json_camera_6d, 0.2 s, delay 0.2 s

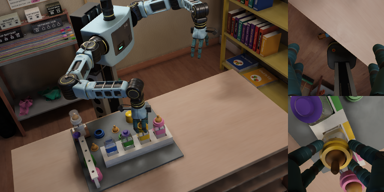R -9 138 1333, 12 76 64, 9 -65 75, 36, tips 19 -26 130, 19 26 131, -19 26 130, -19 -26 130. L 301 -252 1570, 11 76 64, -45 62 -64, 112, tips 19 66 131, 19 -66 131, -19 -66 131, -19 66 131. Base. Camera 1107, -11 -76 -64
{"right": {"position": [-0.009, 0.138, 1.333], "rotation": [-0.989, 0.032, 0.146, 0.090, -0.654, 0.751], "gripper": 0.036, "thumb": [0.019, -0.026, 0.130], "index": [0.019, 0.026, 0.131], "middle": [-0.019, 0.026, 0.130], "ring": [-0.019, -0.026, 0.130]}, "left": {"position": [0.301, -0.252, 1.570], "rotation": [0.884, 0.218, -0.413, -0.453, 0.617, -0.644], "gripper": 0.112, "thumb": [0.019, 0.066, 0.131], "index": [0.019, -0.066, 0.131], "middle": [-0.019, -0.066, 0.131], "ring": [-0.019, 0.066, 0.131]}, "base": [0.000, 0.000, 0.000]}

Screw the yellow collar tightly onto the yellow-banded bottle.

{"right": {"position": [-0.009, 0.140, 1.334], "rotation": [-0.324, -0.578, 0.749, 0.938, -0.296, 0.177], "gripper": 0.022, "thumb": [0.018, -0.015, 0.127], "index": [0.020, 0.008, 0.125], "middle": [-0.018, 0.008, 0.125], "ring": [-0.018, -0.007, 0.125]}, "left": {"position": [0.301, -0.251, 1.570], "rotation": [0.884, 0.219, -0.413, -0.453, 0.618, -0.643], "gripper": 0.112, "thumb": [0.019, 0.066, 0.131], "index": [0.019, -0.066, 0.131], "middle": [-0.019, -0.066, 0.131], "ring": [-0.019, 0.066, 0.131]}, "base": [0.000, 0.000, 0.000]}
